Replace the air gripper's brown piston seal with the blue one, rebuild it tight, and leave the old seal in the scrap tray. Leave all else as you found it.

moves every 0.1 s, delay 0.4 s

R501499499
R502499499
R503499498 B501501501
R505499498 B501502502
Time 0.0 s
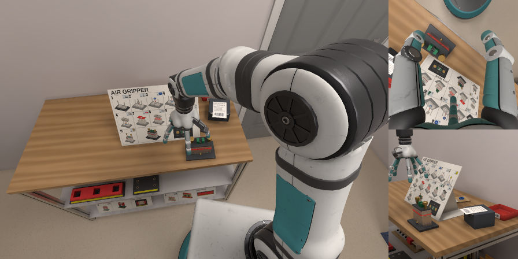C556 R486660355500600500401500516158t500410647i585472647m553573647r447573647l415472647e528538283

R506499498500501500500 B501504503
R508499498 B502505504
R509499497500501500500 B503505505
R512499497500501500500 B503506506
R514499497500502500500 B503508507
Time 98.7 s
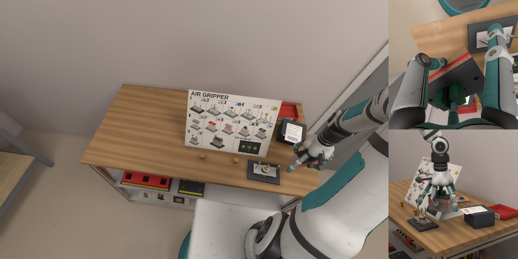C556 R614686338500600500474500597045t500467646i596469642m517524646r483524646l411471645e572543287

R499524499
R499516499
R499509499m497474488r502475489
R499506499
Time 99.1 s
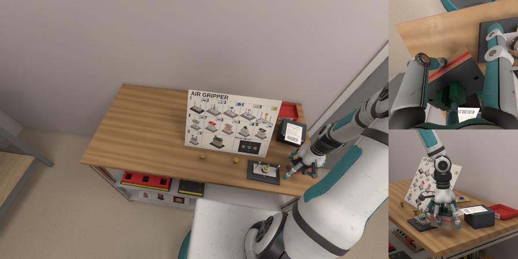C556 R616706337500600500471500596045t500467646i596469642m517524646r483524646l411471645e584555299

R499502499
hold
hold
R500500499t500526486i501500499m500480492r499480492l499500500
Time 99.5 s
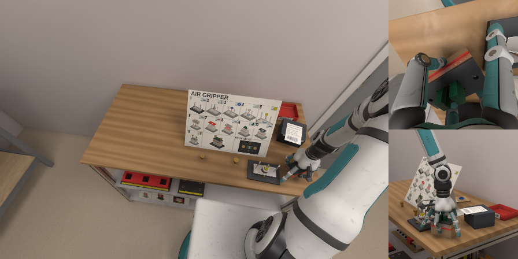C556 R616712337500600500471500596045t500467646i596469642m517524646r483524646l411471645e586559302

Rt500512497i505498497m503491499r497492499l493498497
Rt500483506i509497494m517516506r483517506l485495491
Rt500454504i510497493m530539504r469539504
Rt500447500i512496490m527539502r469544500l487496491
Rt500462496m517529498r480533496l490497492
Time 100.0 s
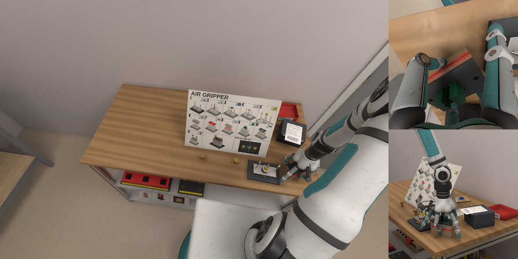C556 R616713337500600500471500596045t500467646i596469642m517524646r483524646l411471645e586559302

Rt500483495m512519494r489518495l492497494
R499499499t500494498i503499497l494498495
hold
Rt500498499
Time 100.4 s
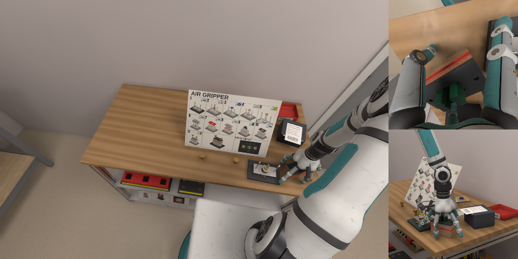C556 R616713338500600500471500596136t500420650i608465633m544558652r454561651l395466635e587559302

R500498499t500510500m498498500r502498500
R500496499t500513500m496495500r504495500
R500493499t500512500m494492500r505493500
R500489499t500508499m494492499r506492499
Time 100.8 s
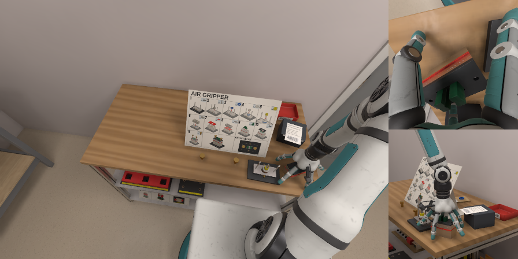C556 R616713338500600500471500596158t500410647i611464631m553572647r447572647l389464631e586559302

R500485499t500505499m494492499r506492499
R499482499t500504500m494492500r506492500
R499481499t500504500m494491500r506492500
R500481500t500505500m493491500r506491500
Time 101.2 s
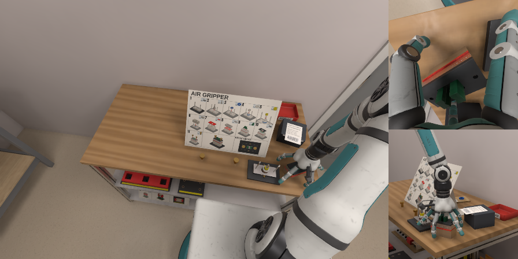C556 R616711337500600500471500596144t500423647i611464631m548565647r452566647l390464632e585557301

R500481500t500507500m493490500r506491500
R499481499t500507500m493491500r506491500
R497480499500501500500t500507500m493491500r507491500
R492480498500503500500t500507500m493490500r507491500
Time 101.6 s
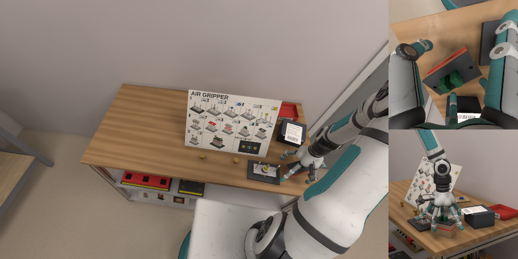C556 R616704337500600500471500596123t500429647i611464631m540555646r459556647l390464632e582553297

R487481498500505500500t500508500m493490500r507491500
R482480498500507500500t500508500m493490497r507490499
R477480498500509501500t500509500m493491493r507490495
R472482498500511501500t500509500m493491490r507490491
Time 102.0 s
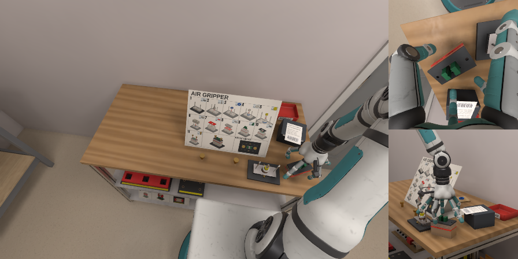C556 R615697338500600500472500596103t500436647i611464631m533546646r466547647l390464632e579549294

R469487498500512500500t500510499m494492489r507491488
R468493498500512500500t500511495m495492492r506492490
R467498497500512501500t500512491m498497496r502497494
R468501497500512501500t500511490m498497499r502497498
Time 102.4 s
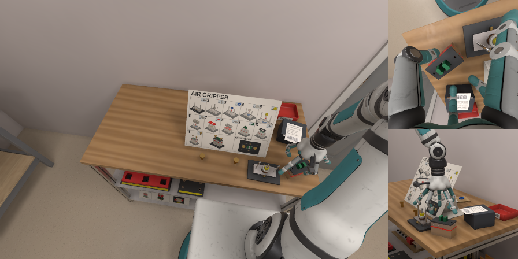C556 R608688337500600500482500598077t500446647i611464631m525534644r474536646l390464632e572543289

R470504497500512500500t500510491
R473505498500510500500t500508495m499499499r501498499
R477505498500508501500t500506499i500500499m495494496r505494496l499500499
R483504498500507501500t500497501i502499498m499500500r501499500l497499497
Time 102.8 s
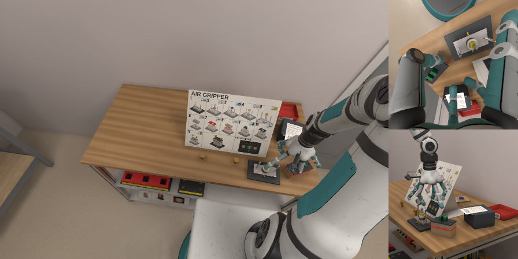C556 R594685337500600500500500600052t500460642i611464631m518524633r482525633l390464632e564539285

R488503498500505500500t500499499m500501501
R492502499501503500500i503499497m500500501r500500501
R496501499t500509494i499500500m496494496r504494496l499500499
R499500499500501501500t500501499i502500498m501501500r499501500l497499497
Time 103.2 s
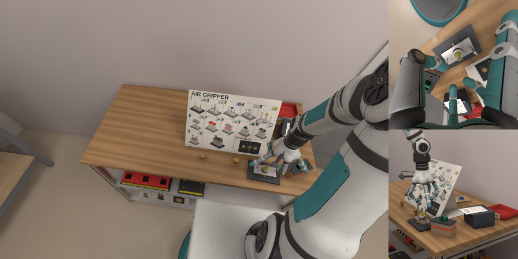C556 R583687336500600500515500599041t500471634i610464631m516522632r483523632l391465632e560539286

Rt500500501i504499496m502502501r498502501l496499496
R500499499500500500500t500497502i502499498l496499496
R500499499i502499498
Ri502499498l496498496
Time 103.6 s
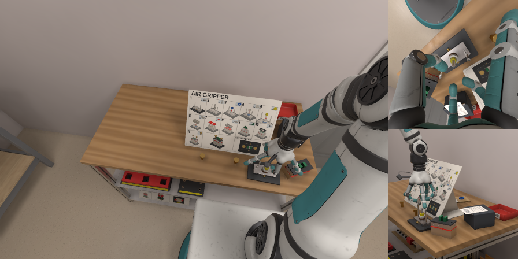C556 R579688336501600500520500598037t500471632i610464632m515521631r485521631l390465632e559539286

R501502499i504499496
R501507499
R501515499
R500524499i502499498
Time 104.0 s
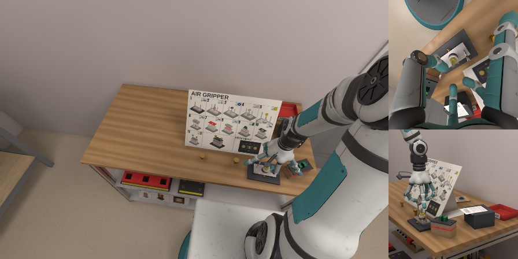C556 R578688336500600500521500598040t500471633i609464633m516522632r483523632l391465632e559539286

R500530499
R500532499
R501527499i504499496
R500519499
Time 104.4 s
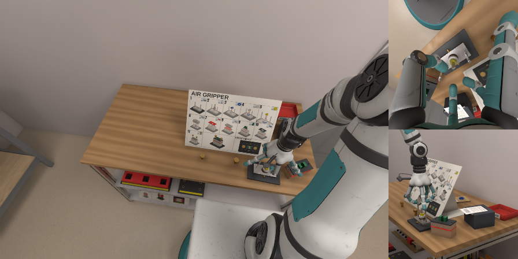C556 R579693336500600500521500598041t500471632i609465632m516523632r483523632l388463630e561542292

R500511499
R500508499i503499498
R501505499
Ri503499497
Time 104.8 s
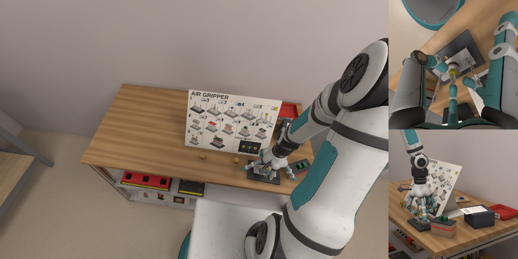C556 R578706336500600500521500598041t500471632i610464632m516523632r483523632l388463630e565549302

R500500499
hold
hold
Rt500504500m498498500r502498500l499500499
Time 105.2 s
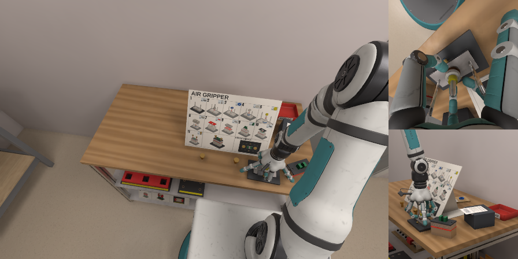C556 R578709336500600500521500598041t500471632i611464631m516523632r483523632l388463630e566550304

R501499499500499500500t500505500m497496500r503497500
Rt500505500r503496500
R500499499500500500500t500504500m497496500r503496500
R500499499500501500500t500504500m497496500r503496500
Rt500504500m497496500r503496500
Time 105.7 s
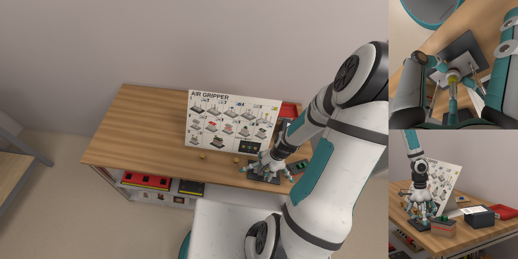C556 R578709336500600500521500598038t500473632i613463629m516522632r484522632l388464630e566551304

Rt500499500m500499500r500499500
Rt500501498i498500501m499499498r501499498l499500499
Rt500504497i495502505m498497497r502497497l502501502
R500496499t500506496i494502505m497497497l505502504
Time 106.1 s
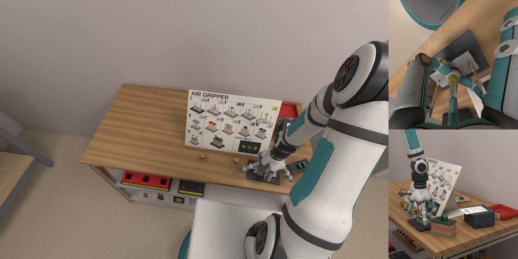C556 R578709336500600500521500598028t500478633i613463629m513518633r487518633l389464631e566550304

R500492499t500505497i494502505l507502506
R500490499i494502505m497496498r503496498l507502505
R500489499i494502505l506502505
R501485499i494502504l505502504
R501481499i494502504l505502504
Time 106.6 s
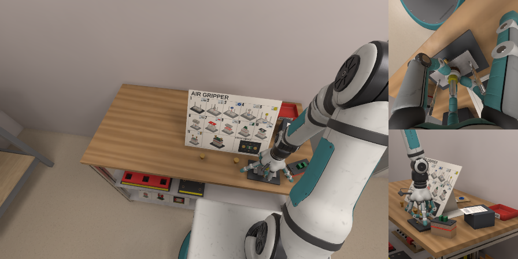C556 R578708336500600500521500598027t500479632i608465633m512517632r487517632l393465634e566550304

R501472499i494502504l502501501
R500466499t500504498i493502504r503496497
R500470499
R500480499
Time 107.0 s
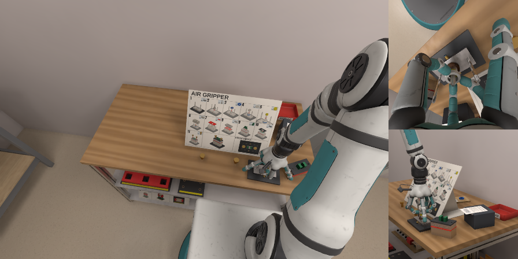C556 R578703336500600500521500598026t500479632i601467639m512517632r487517632l399467639e564547300

R500490499i496501502l496498497
hold
hold
Ri497501501
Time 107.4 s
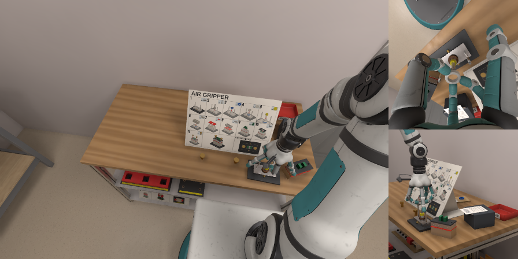C556 R578691336500600500521500598026t500479632i594469643m512516632r487517632l405469643e560540289

R500499500t500503498m497498498r503497498
R495498500t500502499i499501500r502498499
R487497501t500501499i503499499m498499499l494498496
R474494503t500501500i506498497m499499499r501499499l493498495
R462492505i508497496l491497494
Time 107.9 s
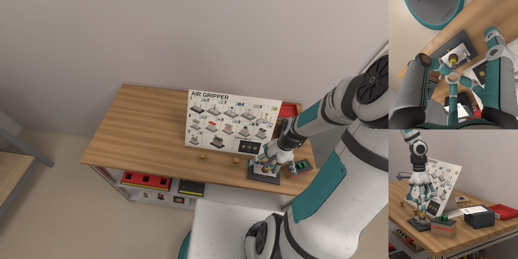C556 R578689336500600500521500598026t500479632i590470645m512516632r487517632l405469643e559539287

R451492507t500501500i509497495m499500500l492498494
R446495508i509497495l492498494
R444501508i508498495m499500500r501500500l493498494
R446510508t500501499i506498496l494498495
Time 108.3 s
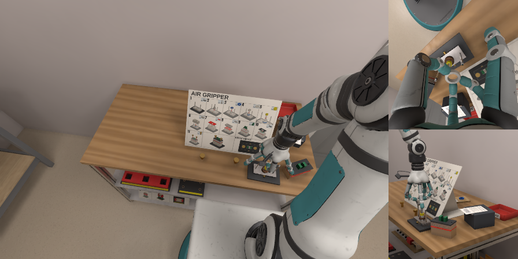C556 R570687337500600500521500598027t500478633i593470644m512517632r487517632l402468641e554538286

R452524507i505499496l495498495
R459536505i504499496l495498495
R466545505i504499496
R471548504m500499499l495498496
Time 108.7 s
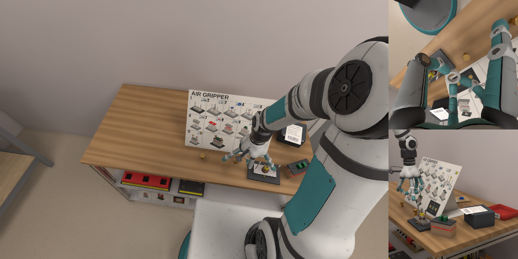C556 R550686340501600500521500598028t500478633i602467638m512517633r487518632l396467637e547538286

R476546503
R480541502r500499499
R488530500l497499497
R496518499501500501500m499500500
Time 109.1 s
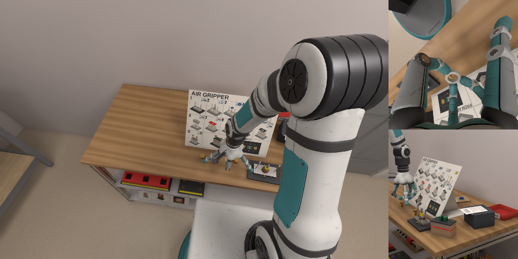C556 R532700343501600499521501598028t500478633i605466636m512517633r487518633l395466636e538545301

R500508499i505498495
hold
hold
Ri505498496l498500499
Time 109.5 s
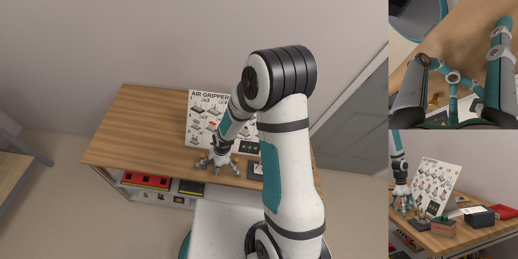C556 R523718344501600499521501598028t500478633i605466636m513517632r487518632l391465633e531558314

R501500499500499500500t500501500i501500499l499500499
Rt500499500i500500501m500501500r500501500l501500500
R501499499m501501500l501500501
R501493499t500498500r499501500
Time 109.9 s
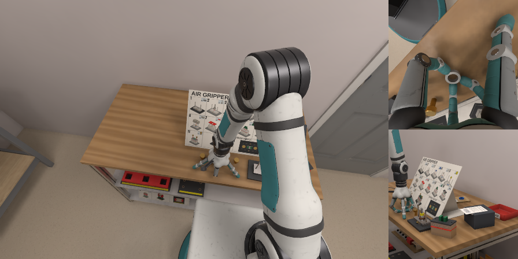C556 R523720345500600500521500598028t500478633i607466635m513518633r487518632l393465634e530559316

R502485499i499500501m501501500r499501500
R508473497500501500500t500497500i499500501m502503500r498503500l500500501
R515462496t500496500i503499497m503505500r497504500l498499498
R523454496t500496500i504498496m503504500l496499496
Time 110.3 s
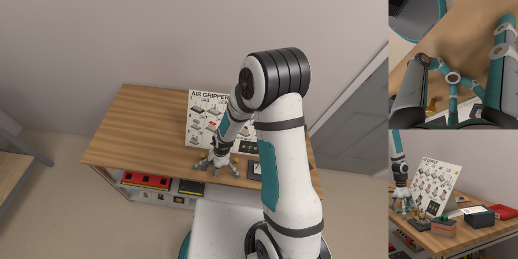C556 R523720345500600500520500598030t500477633i607465634m513518633r486519633l392465633e530559316

R529451495i506498495l496499496
R534453494
R540458493500500499500
R547469492i501500499
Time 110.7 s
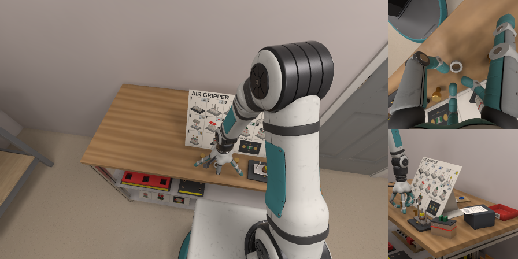C556 R526709344500600500521500598036t500474633i607465635m515521633r485521632l393465634e534551308

R554482491
R558495490
R558502490
R554506491
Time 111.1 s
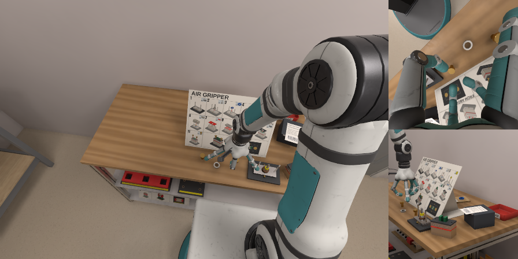C556 R540689342499600500521500598041t500471633i612463630m517523633r483523633l393465634e543539290

R547508492
R534507494
R521504496
R510502498
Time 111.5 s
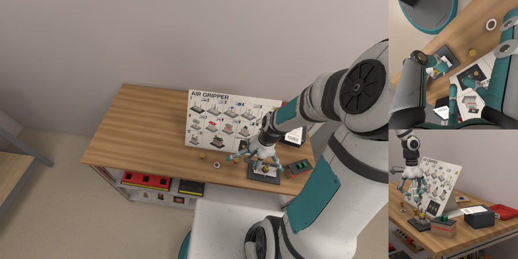C556 R563685338499600500521500598041t500471633i613464629m517523633r483523633l393465635e552537284

hold
hold
R500499499
R500500499
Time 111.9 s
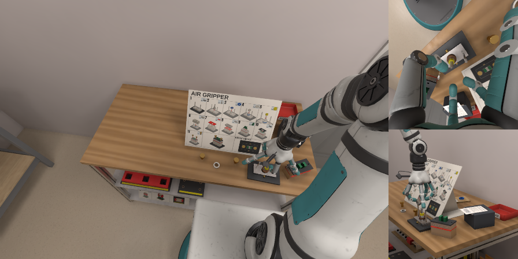C556 R578688336500600500521500598041t500471633i613464629m517523633r483523633l393465635e559539286

R500505499
R500512499
R501523499
R501532499
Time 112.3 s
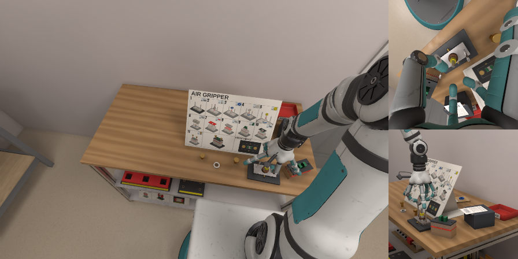C556 R578688336500600500521500598041t500471633i613464629m517523633r483523633l393465635e559539287

R501535499
R500532499
R500524499
R500516499
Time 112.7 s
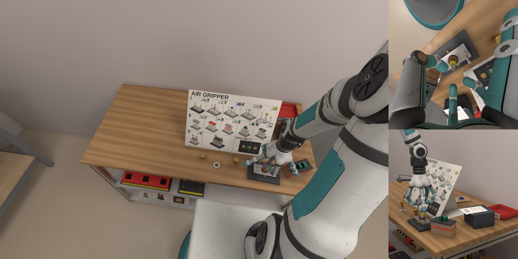C556 R578694336500600500521500598041t500471633i613464629m517523633r483523633l393465635e561541292

R500510499
R500508498
hold
hold
